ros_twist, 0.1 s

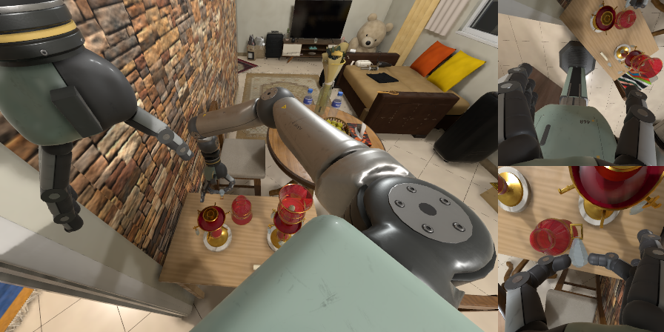R 541 -239 198, -31 8 -95, 46 88 -7, 21, tips 0 -22 129, 23 82 143, 0 16 131, -23 83 143. L 337 -27 671, 0 0 -100, 0 -100 0, 126, tips 0 76 145, 23 -74 147, 0 -74 147, -23 -74 147. Base. Camera 118 -50 862, 52 -42 -74, -63 -78 0

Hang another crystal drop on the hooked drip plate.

right_twist: {linear: {x: 0.018, y: 0.044, z: -0.025}, angular: {x: -0.16, y: 0.09, z: -0.46}}
right_gripper: {position: 0.006}
right_thumb: {thumb_x: 0.000, thumb_y: 0.000, thumb_z: 0.000}
right_index: {index_x: 0.000, index_y: 0.000, index_z: 0.000}
right_middle: {middle_x: 0.000, middle_y: 0.000, middle_z: 0.000}
right_ring: {ring_x: 0.000, ring_y: 0.000, ring_z: 0.000}
left_twist: {linear: {x: -0.002, y: 0.003, z: 0.001}, angular: {x: 0.00, y: 0.00, z: 0.00}}
left_gripper: {position: 0.126}
left_thumb: {thumb_x: 0.000, thumb_y: 0.000, thumb_z: 0.000}
left_index: {index_x: 0.000, index_y: 0.000, index_z: 0.000}
left_middle: {middle_x: 0.000, middle_y: 0.000, middle_z: 0.000}
left_ring: {ring_x: 0.000, ring_y: 0.000, ring_z: 0.000}
cmd_vel: {linear: {x: 0.000, y: 0.000}, angular: {z: 0.00}}
